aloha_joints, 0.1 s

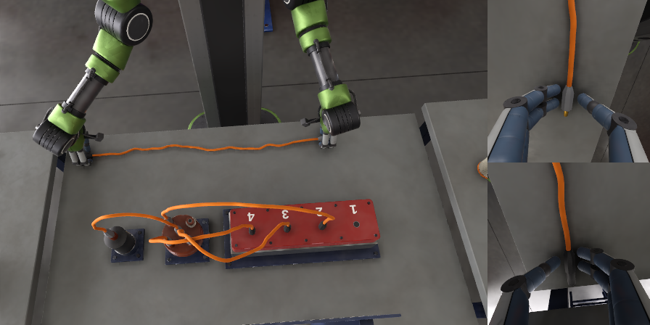R joints 43 -3 73 -28 -96 -38, 257 -463 18, 4 -10 -99, 100 1 4, 25, tips 0 -21 145, 12 21 146, -12 21 147. L joints 15 -15 84 -11 -107 -13, 252 291 17, 1 3 -100, -100 -2 -2, 26, tips 0 22 145, 12 -21 147, -12 -21 146. Torso joints 830. Base. Camera 780 28 1040, -41 0 -91, 6 100 -3
[0.261, -0.257, 1.460, -0.186, -1.861, -0.223, 0.20, 0.000, 0.022, 0.145, 0.012, -0.021, 0.147, -0.012, -0.021, 0.146, 0.747, -0.060, 1.282, -0.494, -1.669, -0.656, 0.20, 0.000, -0.021, 0.145, 0.012, 0.021, 0.146, -0.012, 0.021, 0.147, 0.830, 0.000, 0.000, 0.000]

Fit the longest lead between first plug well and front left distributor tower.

[0.259, -0.254, 1.454, -0.185, -1.857, -0.221, 0.10, 0.000, 0.015, 0.145, 0.012, -0.014, 0.146, -0.012, -0.016, 0.146, 0.748, -0.060, 1.276, -0.491, -1.661, -0.656, 0.11, 0.000, -0.017, 0.145, 0.012, 0.016, 0.146, -0.012, 0.015, 0.146, 0.829, 0.000, 0.000, 0.000]
